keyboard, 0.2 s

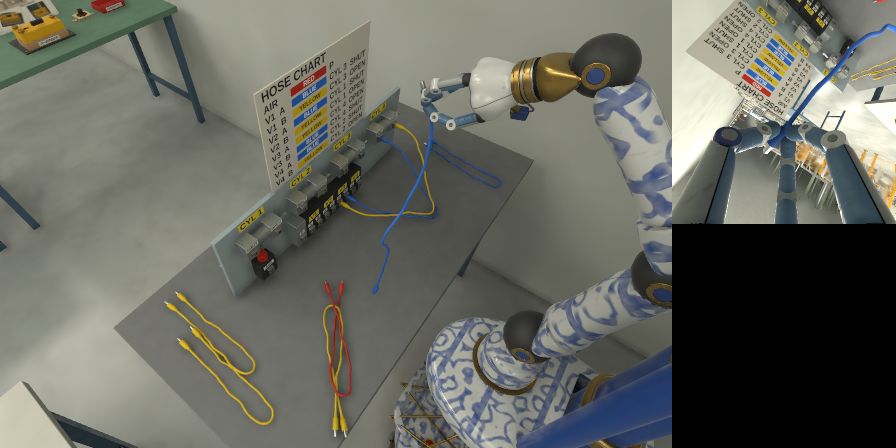R 162 397 576, -67 54 50, -54 11 -84, 6, tips 0 -14 145, 6 7 144, -5 9 142. Base. Camera 1042, 0 79 61, 100 0 0

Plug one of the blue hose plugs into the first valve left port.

> d43 f1 w28 k1 thumb -1 -2 1 index 3 2 3 middle -2 1 2
